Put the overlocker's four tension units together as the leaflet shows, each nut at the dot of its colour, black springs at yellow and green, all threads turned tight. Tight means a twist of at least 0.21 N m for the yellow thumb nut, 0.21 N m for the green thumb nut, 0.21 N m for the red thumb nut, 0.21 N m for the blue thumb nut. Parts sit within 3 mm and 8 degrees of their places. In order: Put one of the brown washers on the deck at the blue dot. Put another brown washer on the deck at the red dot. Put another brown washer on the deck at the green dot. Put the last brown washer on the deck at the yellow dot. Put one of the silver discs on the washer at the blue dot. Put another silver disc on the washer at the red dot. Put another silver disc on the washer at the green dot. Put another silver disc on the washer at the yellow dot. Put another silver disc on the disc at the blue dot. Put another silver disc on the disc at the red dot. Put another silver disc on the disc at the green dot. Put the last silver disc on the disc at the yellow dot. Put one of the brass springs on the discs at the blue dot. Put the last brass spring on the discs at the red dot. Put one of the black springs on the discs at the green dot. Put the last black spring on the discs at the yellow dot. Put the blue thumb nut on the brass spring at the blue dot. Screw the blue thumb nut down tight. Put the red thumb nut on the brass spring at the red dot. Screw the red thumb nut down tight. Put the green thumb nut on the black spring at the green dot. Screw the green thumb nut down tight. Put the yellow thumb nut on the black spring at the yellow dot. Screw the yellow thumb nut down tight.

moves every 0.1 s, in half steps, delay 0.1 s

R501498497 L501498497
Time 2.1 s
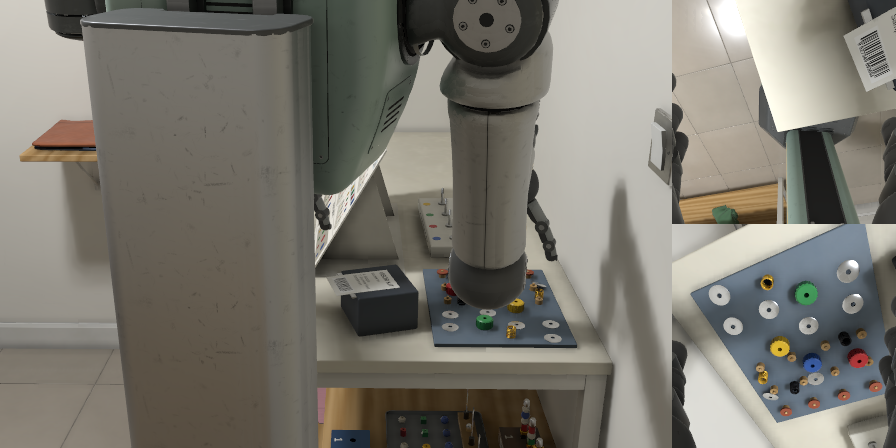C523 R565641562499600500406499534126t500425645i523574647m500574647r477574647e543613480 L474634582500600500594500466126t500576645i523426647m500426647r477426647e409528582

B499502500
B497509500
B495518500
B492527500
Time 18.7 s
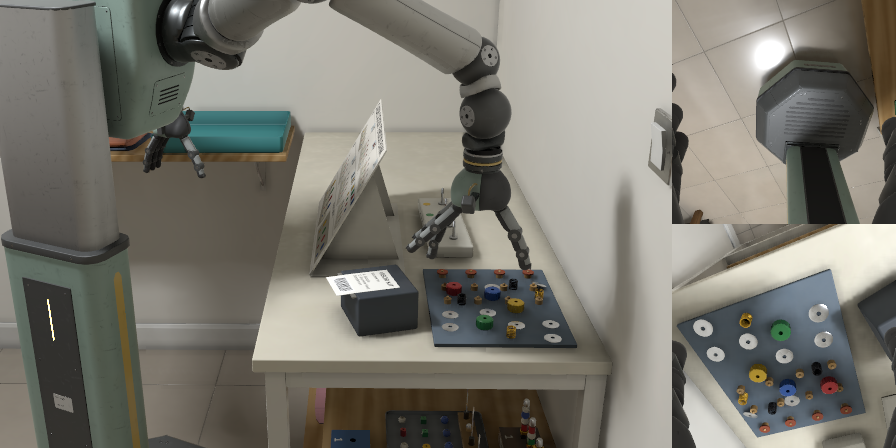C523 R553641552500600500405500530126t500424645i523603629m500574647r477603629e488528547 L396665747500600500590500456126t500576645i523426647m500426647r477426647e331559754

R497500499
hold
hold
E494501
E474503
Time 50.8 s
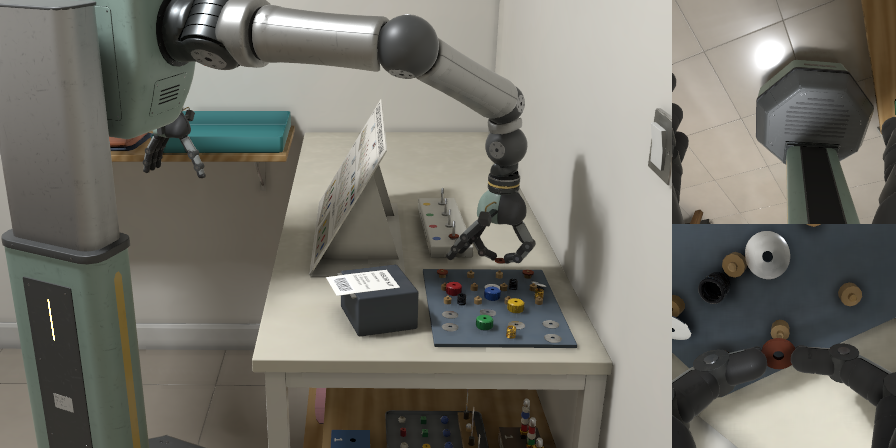C523 R576673619500600500412500547014t500480630i523591638m500512631r477586642e525562580 L396665747500600500590500456126t500576645i523426647m500426647r477426647e331559754

Ri500494503
R498496498
R498488498
R496478502
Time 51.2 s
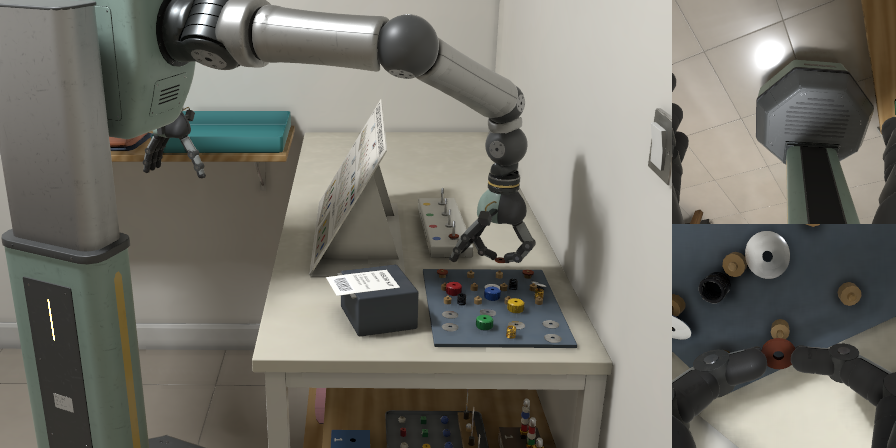C523 R576673619500600500412500547014t500480630i523583643m500512631r477586642e525562580 L396665747500600500590500456126t500576645i523426647m500426647r477426647e331559754

R489472524500494500500
R480470549500488500500
R473472575500478500500
R470478589500472500500
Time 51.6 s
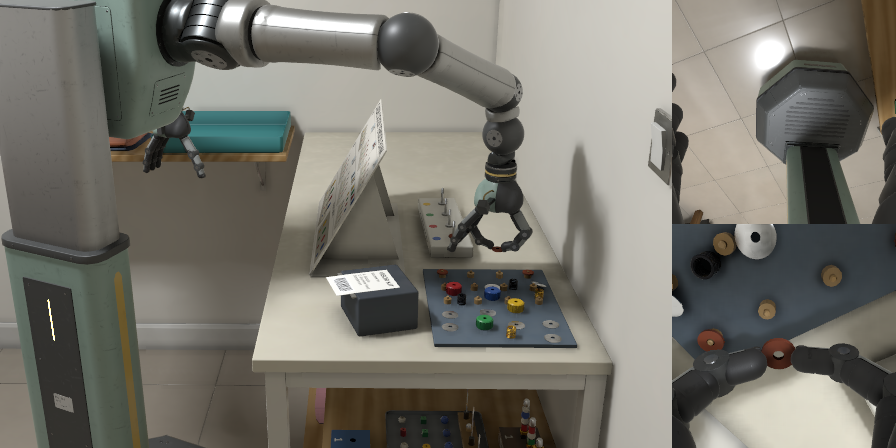C523 R574668625500600500410500543014t500480630i523582643m500512631r477586642e525561580 L396665747500600500590500456126t500576645i523426647m500426647r477426647e331559754

R466482593500468500500
R466482595500466500500
R468482593500466500500
R466482595500468500500
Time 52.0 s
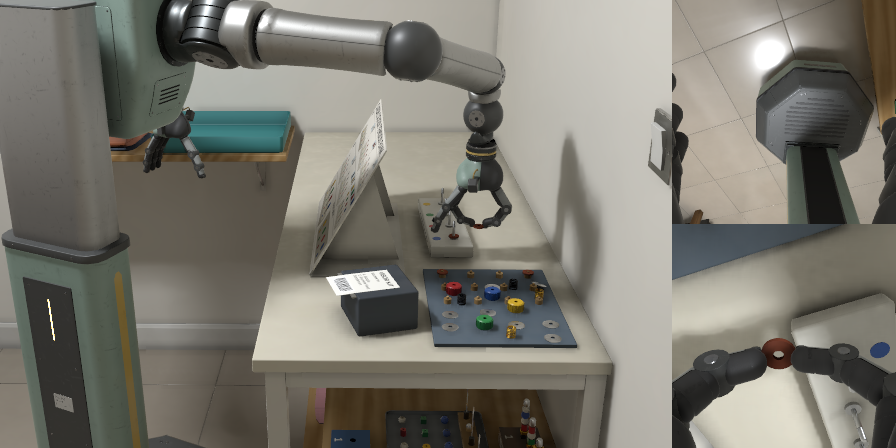C523 R567664645500600500402500521014t500480630i523582643m500512631r477586642e527566588 L396665747500600500590500456126t500576645i523426647m500426647r477426647e331559754

R466484593500476500500
R466486595500482498500
R471496579500490500500e509514566
R477508563e506504558
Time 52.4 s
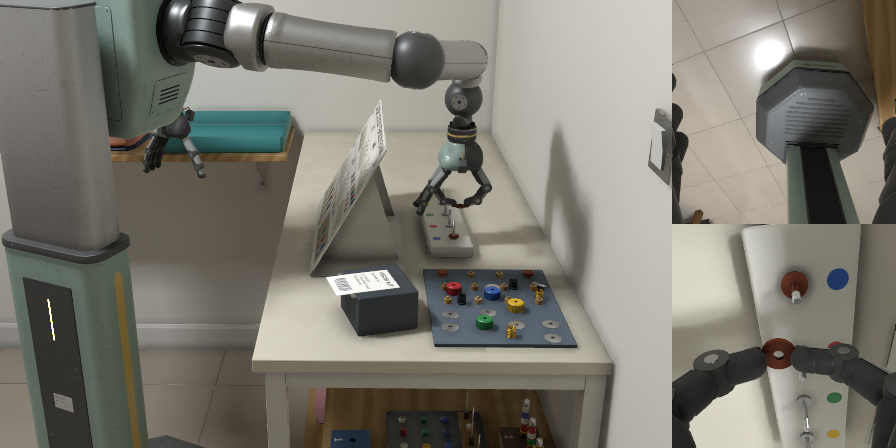C523 R561661663500600500400500503014t500480630i523583643m500512631r477586642e530571601 L396665747500600500590501456126t500576645i523426647m500426647r477426647e331559754

R487516533
R492518510
R498512496
R498502496500500498500
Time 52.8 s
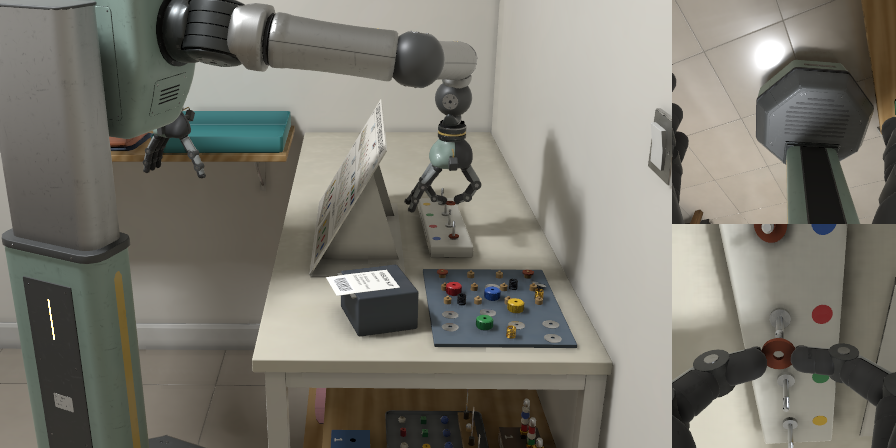C523 R558664674500600500400500500014t500480630i523583643m500512631r477586642e531572609 L396665747500600500590500456126t500576645i523426647m500426647r477426647e331559754

hold
hold
R496502502
R496506502
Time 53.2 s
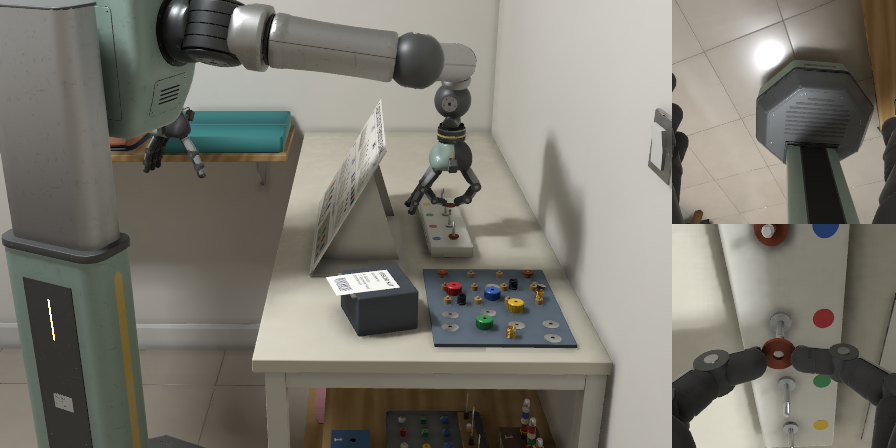C523 R558665674501600500400501500014t500480630i523583643m500512631r477586642e531573609 L396665747500600500590500456126t500576645i523426647m500426647r477426647e331559754

R498506500
R498502500
R498502498
R498504498
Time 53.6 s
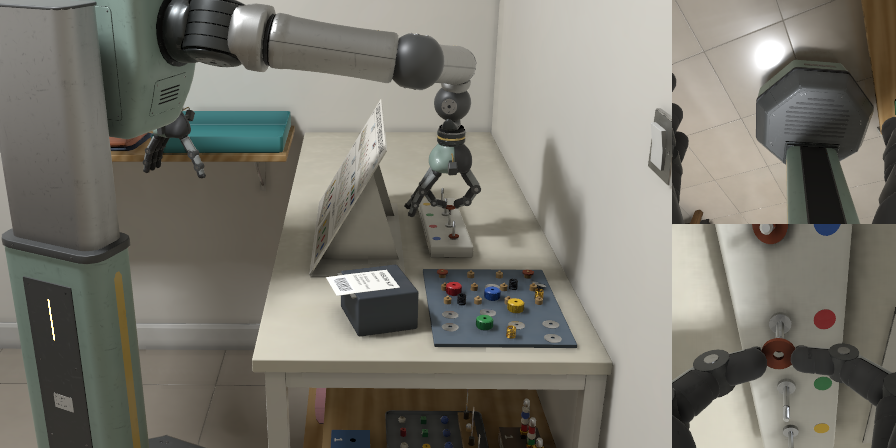C523 R558666675501600500400501500014t500480630i523583643m500512631r477586642e531573609 L396665747500600500590500456126t500576645i523426647m500426647r477426647e331559754

R498504498
R496504498
hold
hold
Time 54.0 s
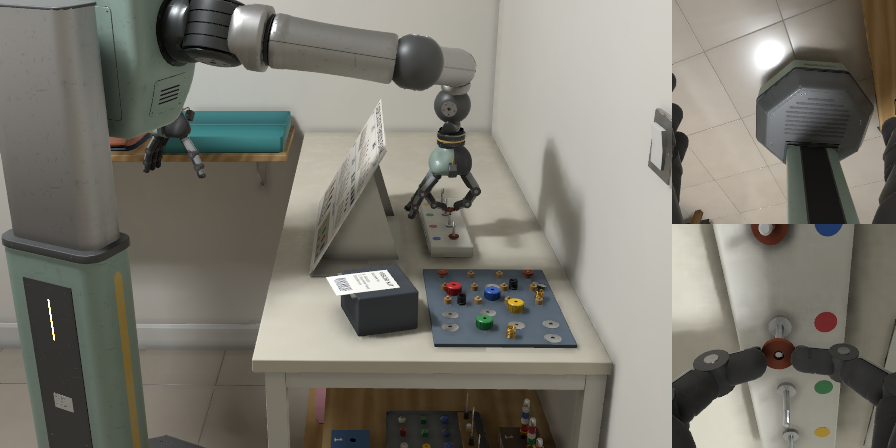C523 R558668674501600500400501500014t500480630i523583643m500512631r477586642e531574609 L396665747500600500590500456126t500576645i523426647m500426647r477426647e331559754

hold
R498508500
R498520500
R498526498
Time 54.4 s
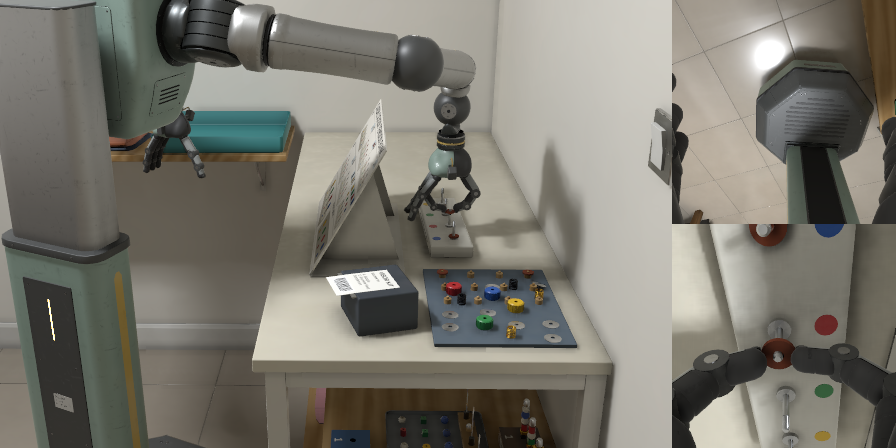C523 R557669675500600500400500500014t500480630i523583643m500512631r477586642e531574610 L396665747500600500590500456126t500576645i523426647m500426647r477426647e331559754

R498524498
R498518500
R498512500t500504498m500496499r500504497
Rt500501499m500498499r500501499
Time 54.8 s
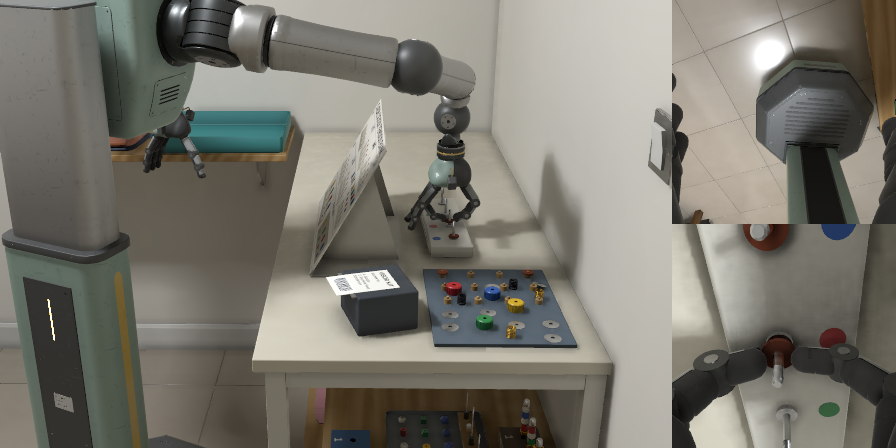C523 R558674675500600500400500500014t500480630i523583643m500512631r477586642e531576611 L396665747500600500590500456126t500576645i523426647m500426647r477426647e331559754

Rt500499500m500500499r500501500
R496498498m500501499
Rt500498500
Rt500498500i500504498m500504500r500504497
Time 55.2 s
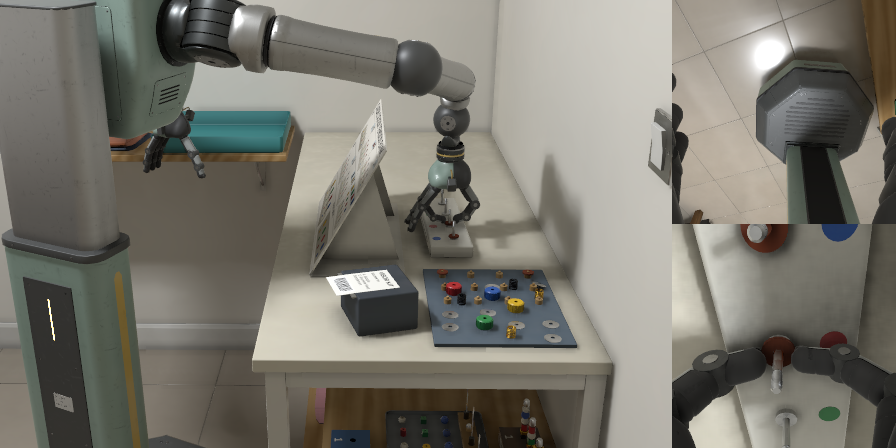C523 R557675674501600500400501500015t500480629i523583643m500512631r477586642e530576611 L396665747500600500590500456126t500576645i523426647m500426647r477426647e331559754

Rt500495500i500511494m500508500r500510493
Rt500494500i500515490m500510500r500510493
Rt500496499i500513491r500511492
Ri500510492r500508493
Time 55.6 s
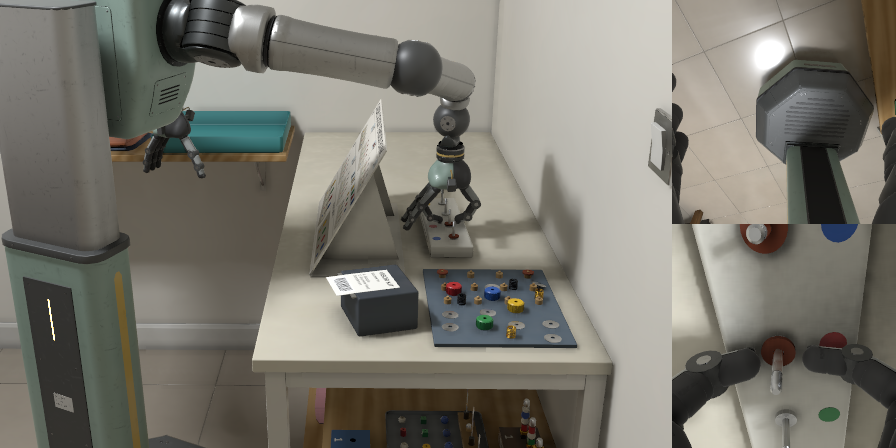C523 R557675674501600500400501500027t500476629i523594636m500520631r477595636e530576611 L396665747500600500590500456126t500576645i523426647m500426647r477426647e331559754

Rt500500499r500506495
Rt500501500i500504497
Rr500504496
Ri500501499
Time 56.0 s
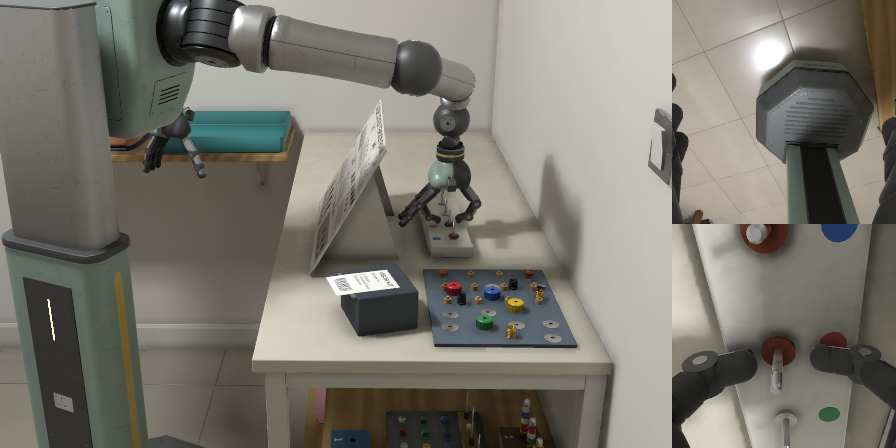C523 R557675674501600500400501500030t500475628i523602630m500523631r477601631e530576611 L396665747500600500590500456126t500576645i523426647m500426647r477426647e331559754

hold
hold
R498486500r500502498
R498472498
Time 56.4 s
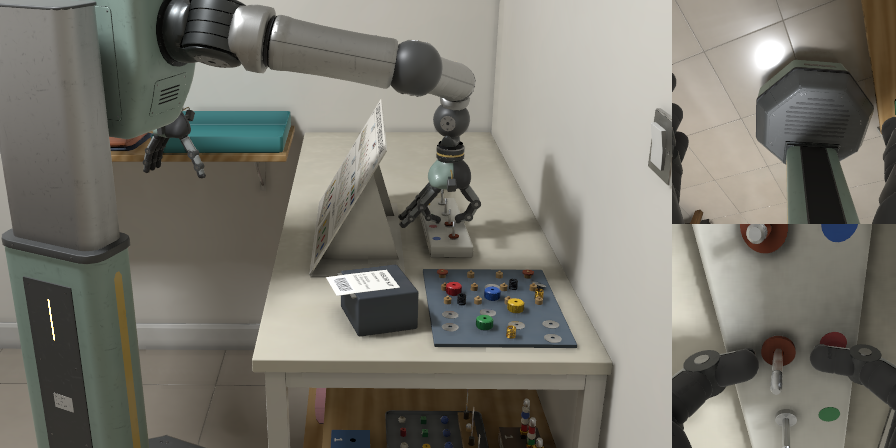C523 R557675674501600500400501500030t500476629i523599632m500523631r477599633e530576611 L396665747500600500590500456126t500576645i523426647m500426647r477426647e331559754

R498452496i500503498
R502440490500496500500r500502498
R517444465500484500500i500504496
R529460439500472500500i500502498
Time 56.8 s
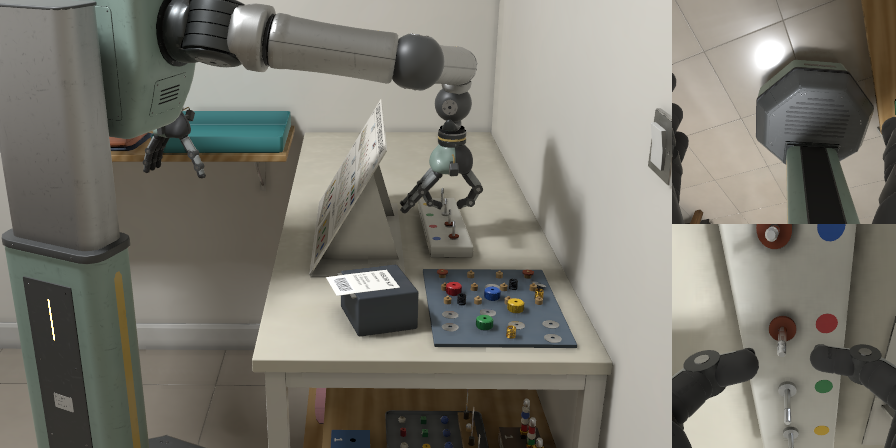C523 R558665673501600500400501497030t500476629i523601631m500523631r477597634e531573608 L396665747500600500590500456126t500576645i523426647m500426647r477426647e331559754

R533482427500466500500r500503498
R527500429500464500500
R517508429500462500500r500504497
R503508430498464500500r500505496
